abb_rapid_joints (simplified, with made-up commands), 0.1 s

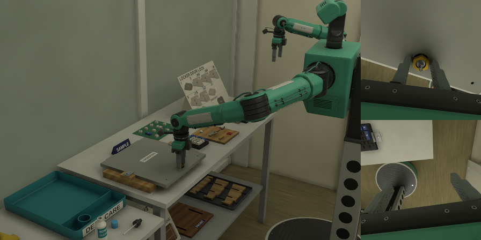R joints 96 82 -77 120 -80 105 -140, 434 -428 1188, 0 1 -100, 0 -100 -1, 110. L joints 88 72 -109 85 -89 68 -161, 552 573 923, 0 0 -100, 12 -99 0, 39. Torso joints 722. Base. Camera -286 2186 1887, 43 -82 -38, -89 -46 0
T_ROB_R: MoveAbsJ [95.9,81.9,-77.3,120.5,-79.6,105.0,-140.0], v10, fine, tool0;
T_ROB_R: g_MoveTo 110.0;
T_ROB_L: MoveAbsJ [87.6,72.4,-109.4,84.7,-88.8,68.2,-160.9], v10, fine, tool0;
T_ROB_L: g_MoveTo 39.0;
Set_torso [722.5];
Set_base [0.0,0.0,0.0];

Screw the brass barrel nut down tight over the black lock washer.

T_ROB_L: MoveAbsJ [87.6,72.4,-109.3,84.7,-88.8,68.4,-157.1], v10, fine, tool0;
Set_base [0.0,0.1,0.0];
